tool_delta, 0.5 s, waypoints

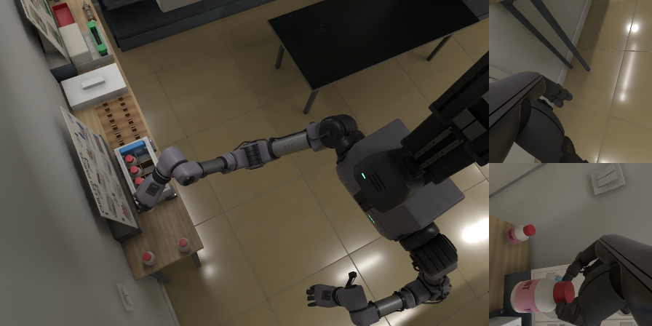R -267 1286 360, -51 85 7, -27 -8 -96, 13, tips 15 26 124, 22 65 125, 5 44 64, -12 42 56, -28 39 52. L 427 1497 56, 31 94 -10, 92 -33 -20, 96, tips 15 12 123, 26 -105 124, 5 -106 125, -16 -106 122, -40 -102 103. Base. Camera 2369, 7 93 37, 100 -7 0

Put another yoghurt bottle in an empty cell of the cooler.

R447396518499500500487t502510498i499490497m500501499r500501500l500501499 L500501500500500500500t500500500i500500500m500500500 B500500500
